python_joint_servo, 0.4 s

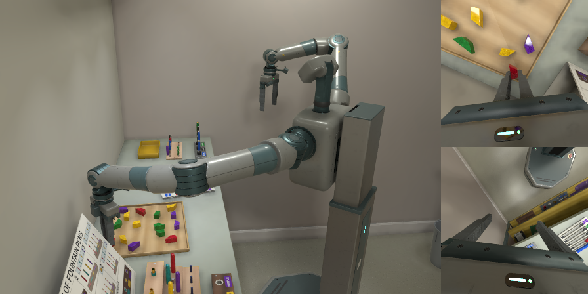R joints -18 132 29 116 -52 78 -141, 470 -357 304, 0 0 -100, 0 100 0, 128. L joints 107 76 -119 72 -82 79 -109, 532 715 47, 0 0 -100, -97 23 0, 19. Torso joints 647. Base. Camera -452 1459 886, 52 -77 -38, -83 -56 0
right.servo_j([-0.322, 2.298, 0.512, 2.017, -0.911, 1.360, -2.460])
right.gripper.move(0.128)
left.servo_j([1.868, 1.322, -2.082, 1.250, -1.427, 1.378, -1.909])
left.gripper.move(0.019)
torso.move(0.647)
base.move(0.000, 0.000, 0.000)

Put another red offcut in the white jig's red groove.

right.servo_j([-0.323, 2.298, 0.511, 2.017, -0.911, 1.359, -2.460])
left.servo_j([1.924, 1.303, -2.078, 1.371, -1.446, 1.428, -1.958])
left.gripper.move(0.000)
